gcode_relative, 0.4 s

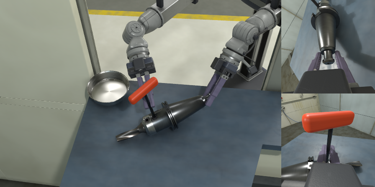R 838 175 138, 39 84 -38, 86 -48 -18, 7. L 655 232 69, 72 14 -68, -34 -77 -53, 35. Camera 1184 698 930, -34 -55 -76, -81 58 -6

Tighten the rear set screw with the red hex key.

T1 G91 G1 X-2.5 Y0.8 Z-0.9 A-0.7 B-0.7 C-17.7 S0.2
T2 G91 G1 X-0.2 Y-0.3 Z0.2 A0.0 B0.0 C0.0 S0.5
